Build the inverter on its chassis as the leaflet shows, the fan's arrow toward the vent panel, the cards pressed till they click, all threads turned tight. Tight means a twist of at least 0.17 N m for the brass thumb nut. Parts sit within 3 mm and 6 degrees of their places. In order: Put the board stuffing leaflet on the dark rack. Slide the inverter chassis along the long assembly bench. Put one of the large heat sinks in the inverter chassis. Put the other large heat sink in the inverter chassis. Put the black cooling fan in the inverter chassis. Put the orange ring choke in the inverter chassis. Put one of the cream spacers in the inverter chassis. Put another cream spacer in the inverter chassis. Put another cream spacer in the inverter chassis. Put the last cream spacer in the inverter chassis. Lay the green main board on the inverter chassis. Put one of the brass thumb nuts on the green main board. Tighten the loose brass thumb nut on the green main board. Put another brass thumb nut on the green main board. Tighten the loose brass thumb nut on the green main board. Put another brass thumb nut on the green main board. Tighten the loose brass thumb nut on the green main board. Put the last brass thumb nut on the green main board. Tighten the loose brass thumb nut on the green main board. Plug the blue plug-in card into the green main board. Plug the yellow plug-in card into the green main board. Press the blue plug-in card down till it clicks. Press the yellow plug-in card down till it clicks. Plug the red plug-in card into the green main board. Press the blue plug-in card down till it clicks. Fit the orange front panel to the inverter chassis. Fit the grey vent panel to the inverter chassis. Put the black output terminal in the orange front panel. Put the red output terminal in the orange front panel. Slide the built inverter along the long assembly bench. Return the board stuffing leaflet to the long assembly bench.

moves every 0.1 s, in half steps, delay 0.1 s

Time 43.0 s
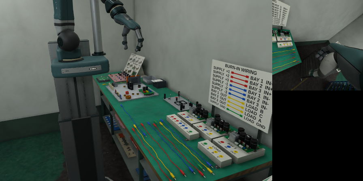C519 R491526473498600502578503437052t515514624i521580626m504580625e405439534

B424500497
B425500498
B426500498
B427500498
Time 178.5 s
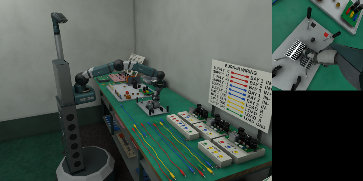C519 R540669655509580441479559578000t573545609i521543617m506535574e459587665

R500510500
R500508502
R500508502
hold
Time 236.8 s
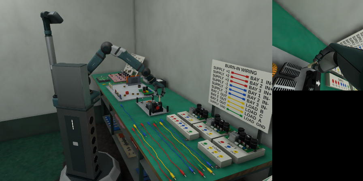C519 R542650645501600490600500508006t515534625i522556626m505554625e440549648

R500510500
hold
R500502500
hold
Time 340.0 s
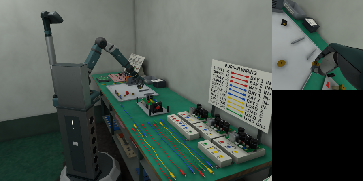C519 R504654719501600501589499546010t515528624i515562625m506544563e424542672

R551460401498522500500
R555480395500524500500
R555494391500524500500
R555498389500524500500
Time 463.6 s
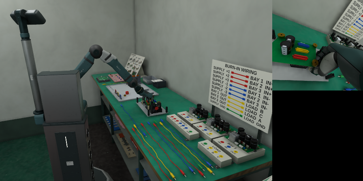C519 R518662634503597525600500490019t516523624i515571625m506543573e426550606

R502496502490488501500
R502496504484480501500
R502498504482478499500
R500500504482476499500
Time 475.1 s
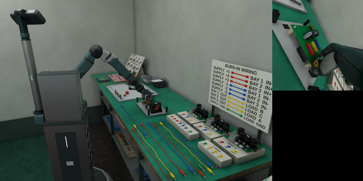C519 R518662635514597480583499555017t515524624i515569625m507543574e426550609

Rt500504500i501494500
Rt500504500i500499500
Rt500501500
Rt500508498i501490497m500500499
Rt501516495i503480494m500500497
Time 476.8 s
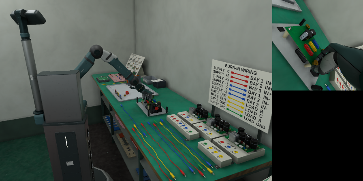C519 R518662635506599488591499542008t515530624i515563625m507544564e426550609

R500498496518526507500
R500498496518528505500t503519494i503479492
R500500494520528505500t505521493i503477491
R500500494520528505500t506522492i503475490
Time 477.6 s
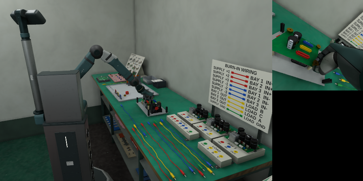C519 R518662634500599515600499504007t511531623i515562625m507545563e427550607

R497500492520526501500t510523492i504477491
R497500492516520501500
hold
hold
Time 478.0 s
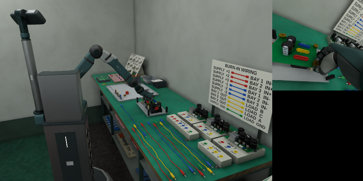C519 R518661634502597525600500491007t510531623i515563625m507545563e426550607

R498500494500502500500t512522492
hold
Rt513523492
R500500500500500500500
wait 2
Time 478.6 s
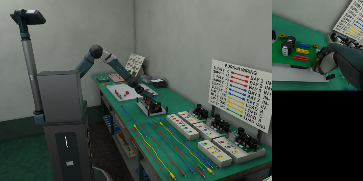C519 R518661634503597525600500490007t510531623i515563625m507545563e426550607

Rt514523491i504477491
R500500500
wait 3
Rt510517495i503484495
Rt503505499i501495499
Rt500499500i500501500
Rt500496500i499503500
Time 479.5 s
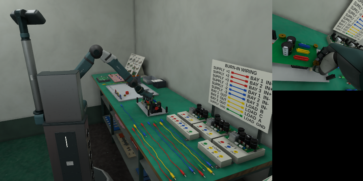C519 R518661635503597525600500490008t511531623i516563626m507545563e426550607

Rt501495500i499505500m500500501
Rt503493500i499506499m500499505
Rt503495501i500505500m499499506
Rt503498501i500502500m499500506
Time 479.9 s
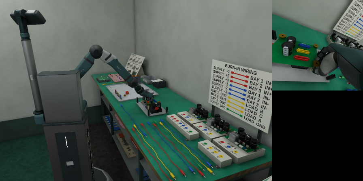C519 R518662635503597525600500490016t512525624i515568625m507544564e426550607

Rm499500506
Rm500500502
Rm500500502
Rm500500502
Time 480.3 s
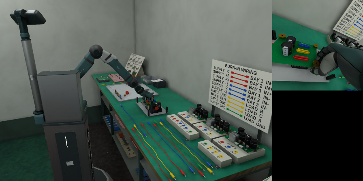C519 R518662635503597525600500490019t514523625i515571625m506543571e426550607

hold
R500498500t500498500i500502500m500500502
R498492496m500500502
R496484496t501498500
R491468507498496500500
R484454527498492500500
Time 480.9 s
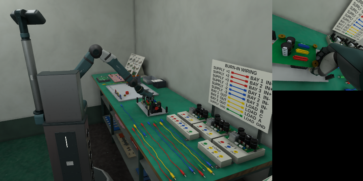C519 R518660634503597525600500490021t514522625i515573626m506543574e425549606

R468448556496482500500
R453454581494474500500
R443472598492468499500
R441488604492466499500
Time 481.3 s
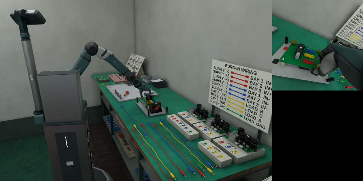C519 R511650644500598522600499502022t515521625i515573626m506543574e418544608

R439498608492466499500
R437500610492466499500
R436500612492466497500
R436500612494466498500
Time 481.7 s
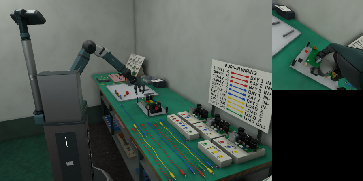C519 R497649668496599514595499530022t515521625i515573626m506543574e412543617

R437500610494466498500
R435500610494466498500
R435504610494466496500
R437512608494466496500
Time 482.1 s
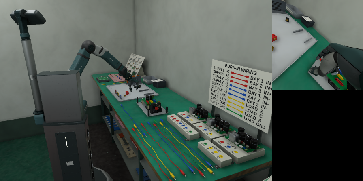C519 R485649690496600508585499553022t515521625i515573626m506543574e409544625

R439526602494468496500
R442542594494472498500
R446556589496474498500
R451564581496476496500
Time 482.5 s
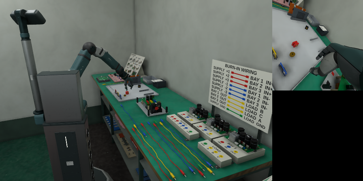C519 R474654708497600503573500569022t515521625i515573626m506543574e409548633

R457562569498480496500
R464552556498484498500
R473536540498488498500
R482522527500492498500
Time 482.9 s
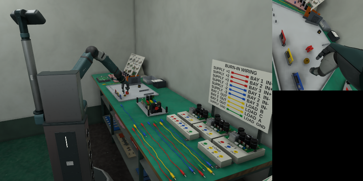C519 R466666722499600500562501579022t515521625i515573626m506543574e411557644

hold
R498502504
hold
hold
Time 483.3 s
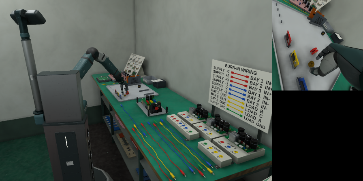C519 R464669726500600500559500581022t515521625i515573626m506543574e411559646

hold
R500502500
R500516504
R501530508
R502534506
R500528502
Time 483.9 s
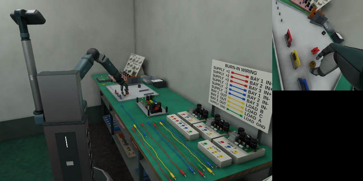C519 R464674727500600500559500581022t515521625i515573626m506543574e412562649

hold
R500504500
hold
hold
Rt500506500i500494500
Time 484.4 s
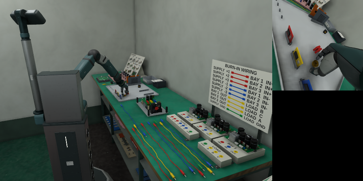C519 R464676727500600500559500581022t515521625i515573626m506543574e413563649

hold
Rt500506500i500494500
Rt500505500i500494500
Rt500505500i500494500
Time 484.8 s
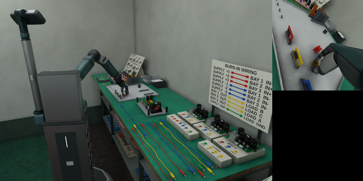C519 R464676727500600500559500581013t515527625i515567626m506543574e413563649

Rt500505500i501494500
Rt500502499i501497499
Rt500505498i501493498m500500498
Rt500508497i501491497m500500497
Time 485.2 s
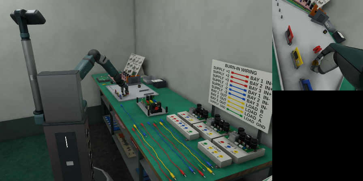C519 R464676727500600500559500581010t516529625i516564626m506543574e413563649

hold
Rm500500497
Rm500500497
Rm500500497
R500498500m500500497
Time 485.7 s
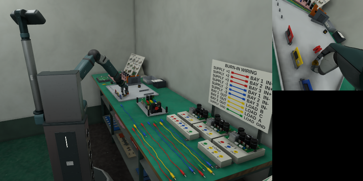C519 R464676727500600500559500581009t515529624i516563625m506543570e413563649

R500492500
R500482498t501508498m500500497
R509468489500502500500
R520454475500504500500m500500497
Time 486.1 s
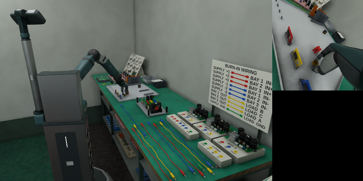C519 R464675727500600500559500581009t515529624i516563625m506543567e412562649

R533440456500508500500
R544430441500512500500
R555434427500516500500m500501498
R564448418500518500500
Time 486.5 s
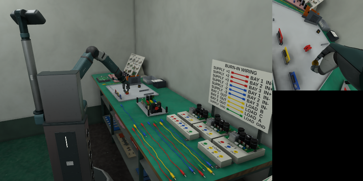C519 R470663719500600500563500577009t516529624i516563625m506543564e411555641

R568470410498520502500
R572486407498522502500
R574494405500522500500
R574498405500522500500
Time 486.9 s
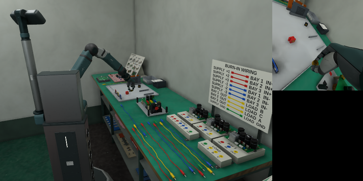C519 R483655701499600500574501567009t516529624i515563625m506544563e413549631

R572500405500522500500
R570500406500520500500
R562502418498518498500
R551504431498514500500
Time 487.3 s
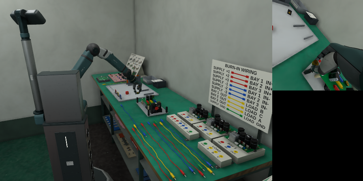C519 R500655680500600500585500553009t516529624i515563625m506544563e419549623

R537506450500510500500
R524506468500506500500
R511504483
hold
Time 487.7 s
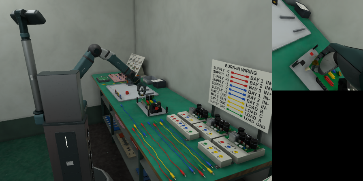C519 R506656671499600500588501548009t516529624i515563625m506544563e421550621

R502500498500500498500
hold
hold
hold
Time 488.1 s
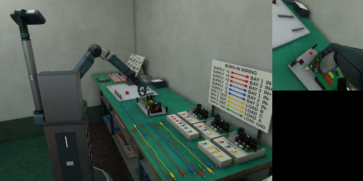C519 R507657670500600500588500547009t516529624i515563625m506544563e421550620

hold
R498504500500502502500
R498510498
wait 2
R498504500
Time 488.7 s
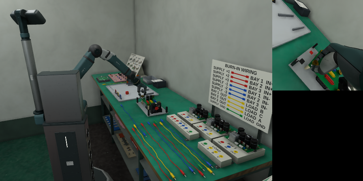C519 R506658670499600500588501547009t516529624i515563625m506544563e422550621

R498510500
R500512500
R500510500
R500506500
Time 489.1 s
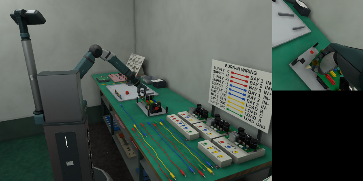C519 R506660670499600500588501547009t516529624i515563625m506544563e423551621

hold
hold
hold
R500502500
R500506500
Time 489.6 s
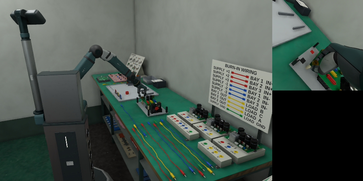C519 R506661670499600500588501547009t516529624i515563625m506544563e423551621

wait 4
Rt500504499i500496499
Rt500501500i500500501
Rt500498500i500502500
Rt500496500i500504500
Rt500495500i500504499
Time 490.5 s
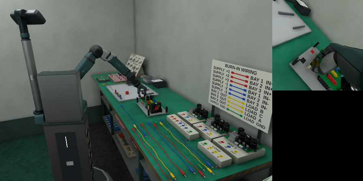C519 R506661670499600500588501547011t516529624i515565626m506544563e423552621

Rt500497500
Ri500502500m500499505
Rt500499500m500499506
Ri500501500m500500506
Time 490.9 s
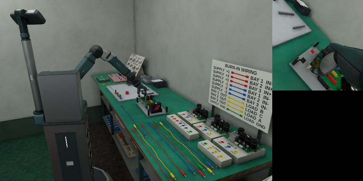C519 R506661670499600500588501547017t516525624i515569625m506544565e423552621

Rm500500506
Rm500500505
Rm500499503
Rm500500502
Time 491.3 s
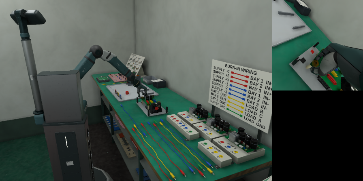C519 R506661670499600500588501547017t516524624i515570625m507543572e423552621

Rm500500502
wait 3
R496498498
R492496493
R493498480500504500500
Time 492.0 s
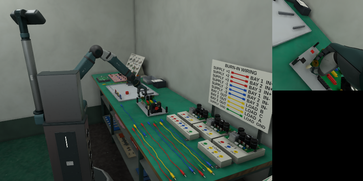C519 R506661670499600500588501547017t516524624i515570625m507543574e423552621

R492500467500506500500
R480500465
R466500476i500497500
R458500495500498500500
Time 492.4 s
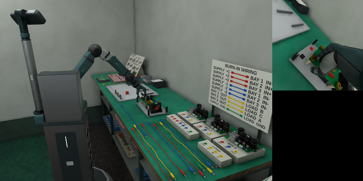C519 R503661664500600500590500544019t516524624i515573626m507543574e420548618

R463500516500494500500i501495499
R478500533500492500500
R495502542500492500500i501499500
R517502539
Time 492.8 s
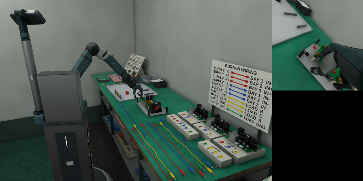C519 R497660666500600500588500547016t516524624i515567624m507543574e418547619

R534500528i500503501
R540502507500502500500i500505501
R537500486500506500500i499506501
R524500470500508500500i498506501
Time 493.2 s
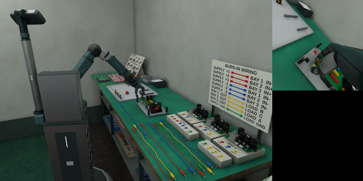C519 R502661671500600500587500548015t516524624i517566625m507543574e421550621

R507500458500508500500i498503500
R485500461i499500500
R466500474
R460500495500496500500i500498500
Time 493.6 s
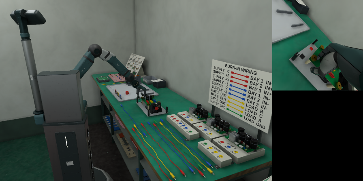C519 R504661664500600500590500544019t516524624i515573626m507543574e421549619

R463500514500494500500i501495499
R478500531500492500500
R493500546500492500500i501497500
R517502541
